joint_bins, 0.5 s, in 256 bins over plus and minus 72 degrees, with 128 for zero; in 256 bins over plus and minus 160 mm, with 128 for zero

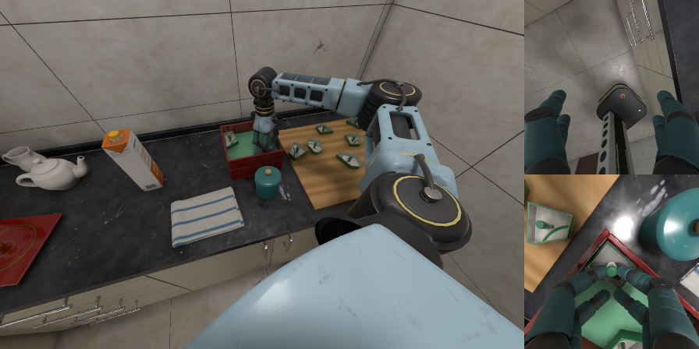R joints 89 67 -92 93 -90 92 98, 473 -376 855, -7 -2 -100, -30 96 0, 10, tips 18 -13 131, 19 13 131, -19 10 130, -19 -10 129. L joints 114 109 -96 133 -84 108 -23, 289 406 940, 0 0 -100, 67 -74 0, 112, tips 19 66 131, 19 -66 131, -19 -66 131, -19 66 131. Torso joints 604. Base. Head -40 52. Camera 110 -49 1298, 47 -40 -78, -64 -77 0

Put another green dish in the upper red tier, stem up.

127 128 128 128 128 127 128 27 128 123 129 128 134 130 128 128 128 128 128 127 128 128 128 128 128 128 128 255 128 128 128 128 128 128 128 128 128 128 128 128 128 128 128 128 128 128
